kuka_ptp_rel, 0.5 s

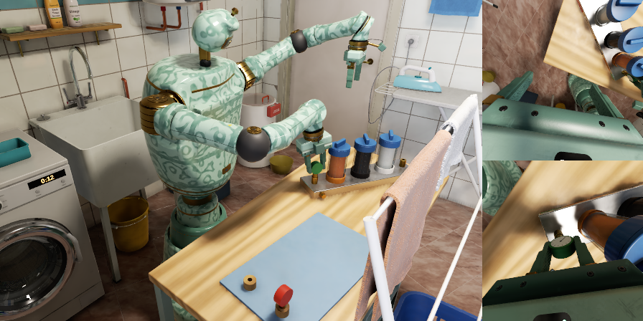R joints 93 2 -87 87 -134 102 95, 473 83 944, 13 12 -98, 67 72 17, 42. L joints 142 60 -114 83 159 -135 71, 482 426 1168, 0 0 -100, 0 -100 0, 110. Torso joints 295. Base. Camera 779 -954 1539, -45 76 -47, 86 50 -1

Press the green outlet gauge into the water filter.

R: PTP_REL {A1 -1.75, A2 -0.51, A3 -0.87, A4 -1.53, A5 -0.77, A6 -1.64, A7 -0.07}
R: GRIP(33.5)
L: PTP_REL {A1 -0.34, A2 -0.26, A3 0.08, A4 -0.78, A5 -0.06, A6 -0.03, A7 -0.49}
